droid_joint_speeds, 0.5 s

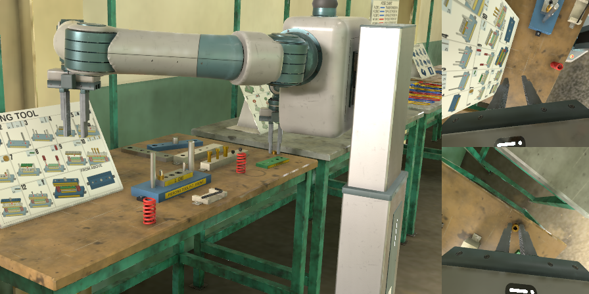R joints 58 89 -87 111 -102 63 -82, 392 -572 15, 0 0 -100, -96 -29 0, 20. L joints 95 51 -92 100 93 -92 -25, 614 322 230, 0 1 -100, -96 -28 0, 37. Torso joints 737. Base. Camera -402 1490 579, 43 -87 -24, -89 -45 3

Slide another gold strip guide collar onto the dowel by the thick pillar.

[0.07, 0.07, 0.09, 0.10, 0.06, 0.15, 0.01, 1.00, 0.00, 0.00, 0.00, 0.00, 0.00, 0.00, 0.00, 0.71, 0.000, 0.000, 0.000, 0.000]
